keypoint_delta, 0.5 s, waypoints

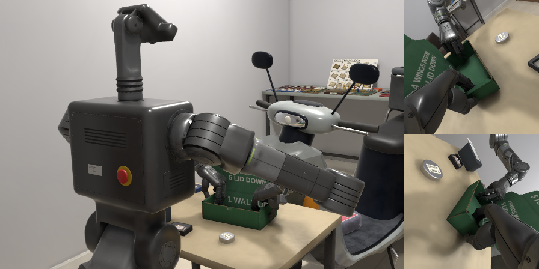R 185 595 1401, 5 93 36, -88 -14 46, 18, tips 15 32 123, 23 66 124, 7 64 125, -10 41 60, -22 40 54. L 17 593 1511, 0 100 0, -87 0 50, 3, tips 15 -33 124, 25 -51 125, 6 -51 124, -10 -43 56, -22 -41 51. Base. Camera 1407, -1 22 98, 100 4 0

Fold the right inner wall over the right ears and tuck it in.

R525508487440490531470486512t503524491i499492498m499487494r500501499l500500500 L501503499503500498496500503t505463480i494516492m498516490r500501500l500500500 B500500500
